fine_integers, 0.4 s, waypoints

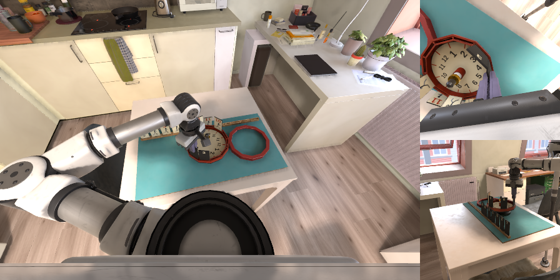R 585 68 888, 0 0 -100, -81 58 0, 2. Base. Head 0 54. Camera 242 0 1421, 59 0 -81, 0 -100 0
58495,6757,88817,-14351,27921,-50,228,0,0,0,-1,9455

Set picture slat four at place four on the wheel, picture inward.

58511,6754,88993,-14353,27929,-37,1328,-4,2,0,-3,9455
